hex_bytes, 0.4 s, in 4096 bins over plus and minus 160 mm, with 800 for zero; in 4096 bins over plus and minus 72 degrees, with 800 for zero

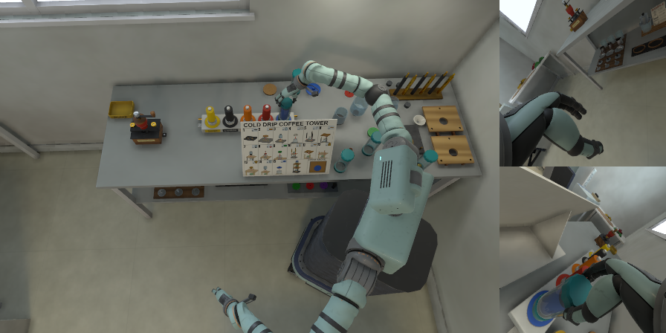R 160 1238 857, 1 100 0, -98 1 -19, 53, tips 12 8 105, 18 74 105, 3 73 105. L -116 1422 32, 1 100 0, 81 -1 -58, 51, tips 13 -8 105, 18 -71 106, 4 -71 105. Base. Camera 1419, -1 92 40, 100 1 0

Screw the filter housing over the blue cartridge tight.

81480D8077F8806CF587E8008008008008008008008008008008008008008008005E2800800800800800800800800800800800800
